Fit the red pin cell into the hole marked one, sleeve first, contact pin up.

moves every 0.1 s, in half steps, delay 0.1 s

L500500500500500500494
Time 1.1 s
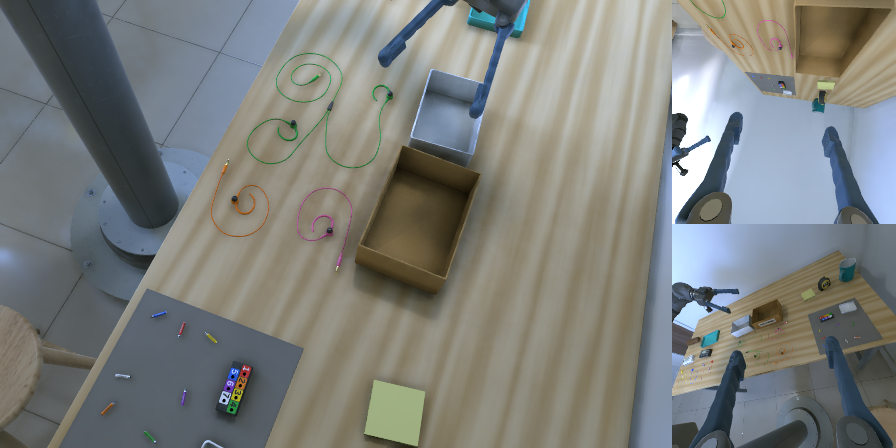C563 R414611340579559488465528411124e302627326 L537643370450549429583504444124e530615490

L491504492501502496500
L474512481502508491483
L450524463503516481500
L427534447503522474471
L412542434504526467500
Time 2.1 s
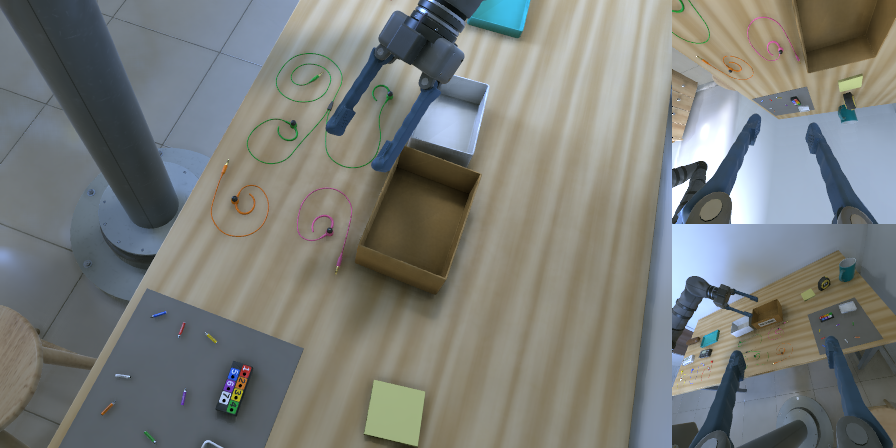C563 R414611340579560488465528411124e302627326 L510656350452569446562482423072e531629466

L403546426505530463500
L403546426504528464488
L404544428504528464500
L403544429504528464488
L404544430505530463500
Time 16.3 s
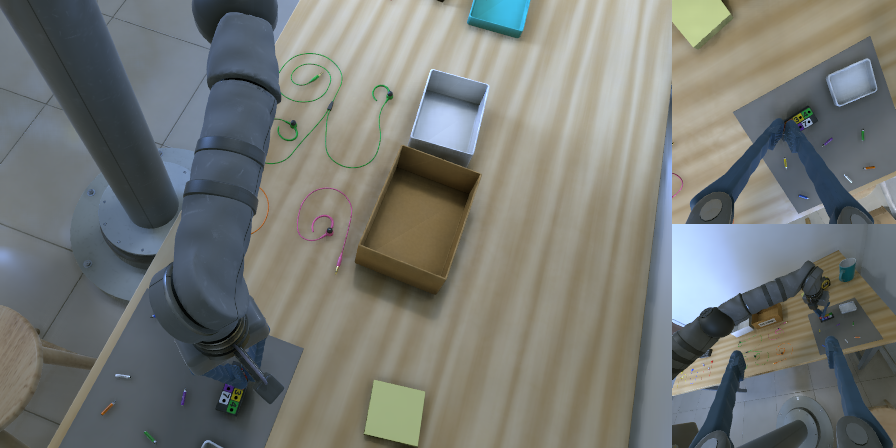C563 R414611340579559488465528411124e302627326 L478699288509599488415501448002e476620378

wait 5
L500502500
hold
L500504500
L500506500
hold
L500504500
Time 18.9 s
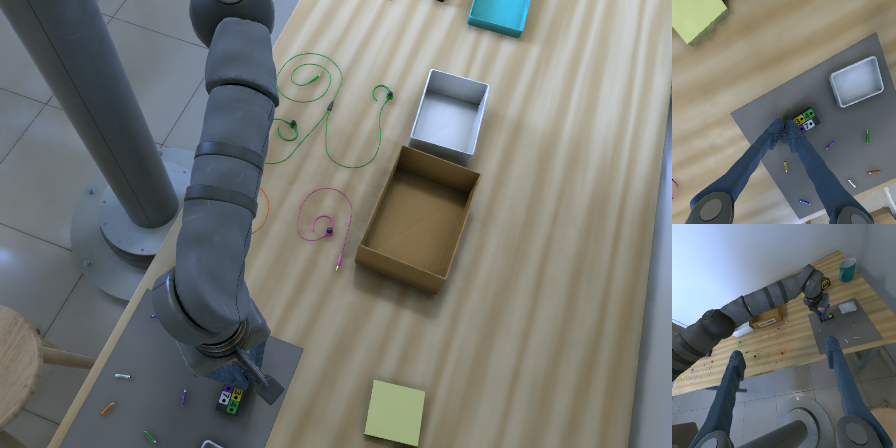C563 R414611340579559488465528411124e302627326 L478702288509599488415501448002e475621378

hold
hold
hold
L500494500500500500509
L500484500
L500466503498500499537e525488508
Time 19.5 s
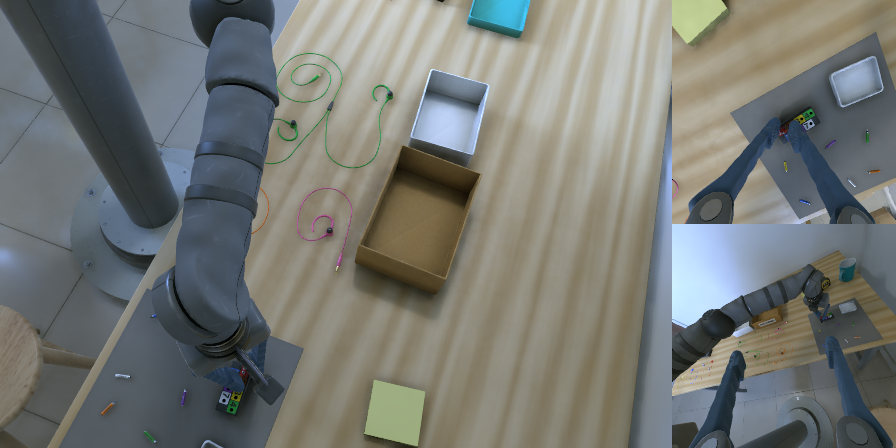C563 R414611340579559488465528411124e302627326 L478701288509599488415501448018e476621378

L499446507494500498500
L498432514487500497540
L498426522477500496535
L494430529473500495540
L494440532470500496525
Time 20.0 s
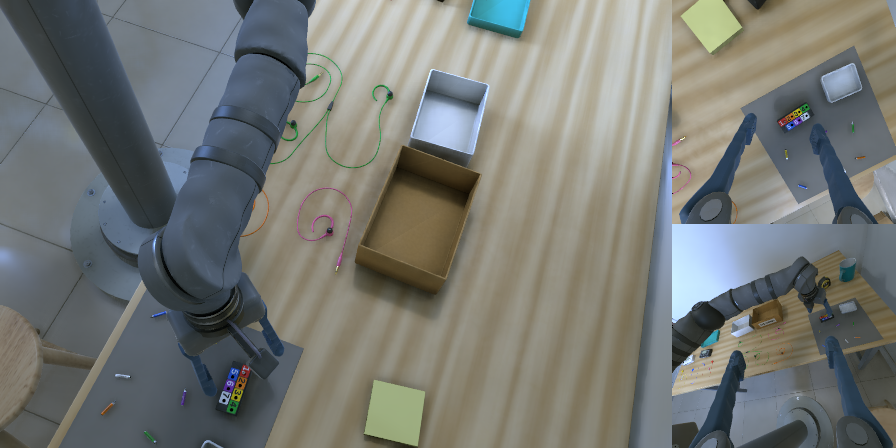C563 R414611340580559488465528411124e302627327 L477688291512597477415498448101e493616385

L494450529473500495523
L494462523478500498500
L494474516486500498500
L497486510
L499494504
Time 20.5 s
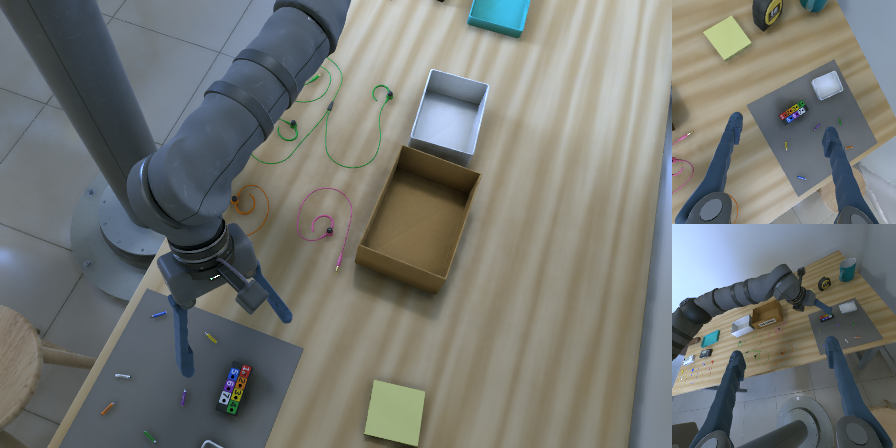C563 R414611340579559488465528411124e302627326 L476681295514592463415493448124e504614394

hold
hold
hold
hold
hold
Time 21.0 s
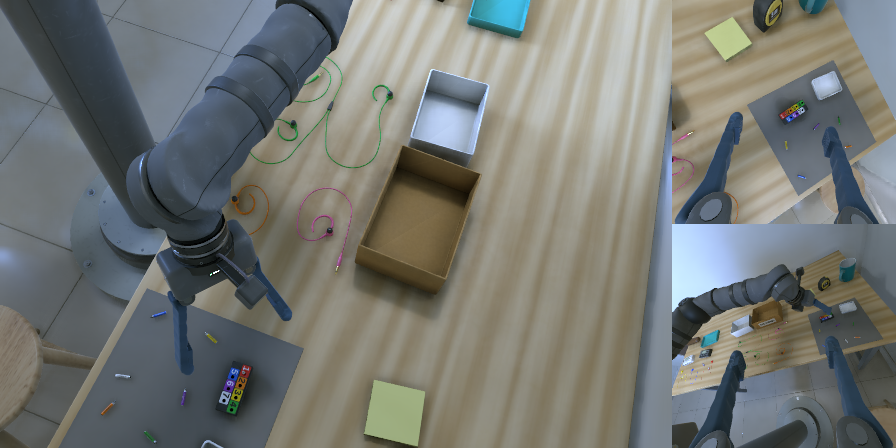C563 R414611340579559488465528411124e302627326 L476680296514592463415493448124e504613394

hold
hold
hold
hold
hold
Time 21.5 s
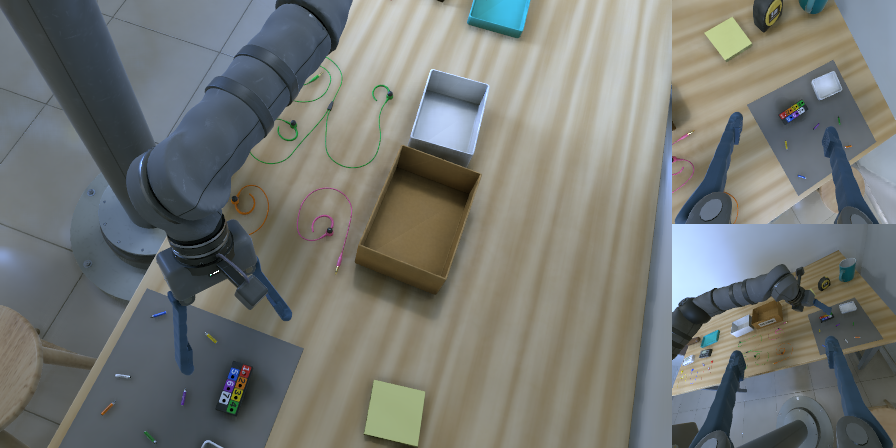C563 R414611340579559488465528411124e302627326 L476680296514592463415493448124e504613394

done
